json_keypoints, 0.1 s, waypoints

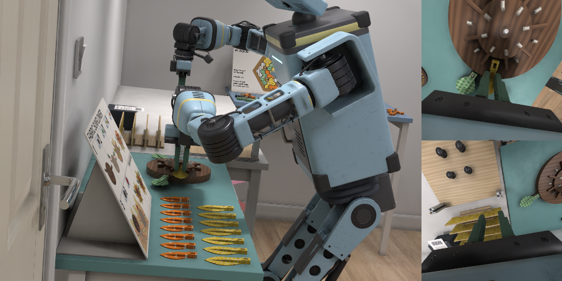R 404 -355 202, 0 0 -100, 1 100 0, 28. L 400 26 49, 0 0 -100, -100 -1 0, 12. Base. Camera 513 1969 587, -10 -97 -22, -99 7 11
{"right": {"points": [404.0, -354.9, 322.3, 403.6, -379.2, 202.3, 403.9, -330.7, 202.3]}, "left": {"points": [399.9, 25.8, 169.5, 384.7, 25.4, 49.4, 416.2, 25.8, 49.5]}, "base": [0.0, 0.0, 0.000]}

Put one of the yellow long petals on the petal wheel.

{"right": {"points": [404.1, -354.8, 322.5, 403.6, -379.1, 202.5, 403.9, -330.6, 202.5]}, "left": {"points": [399.6, 25.7, 166.1, 386.9, 25.4, 46.0, 413.3, 25.4, 46.1]}}
